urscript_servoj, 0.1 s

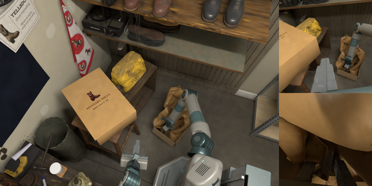R joints 46 66 -119 95 -138 29 -86, 289 -502 76, 0 0 -100, -50 -87 0, 40. L joints 116 33 -72 126 102 -51 -151, 425 -83 897, 18 -79 -58, -98 -22 -1, 0. Torso joints 279. Camera 290 192 2000, 18 -46 -87, -94 -34 -2
servoj([0.8026, 1.1477, -2.0712, 1.6521, -2.4138, 0.5064, -1.5037]) # right
rq_move(176) # right
servoj([2.0160, 0.5815, -1.2621, 2.2004, 1.7878, -0.8949, -2.6392]) # left
rq_move(255) # left
set_torso([0.279])

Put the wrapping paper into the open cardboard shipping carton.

servoj([0.8170, 1.1658, -2.0717, 1.6793, -2.4080, 0.5215, -1.5119]) # right
rq_move(175) # right
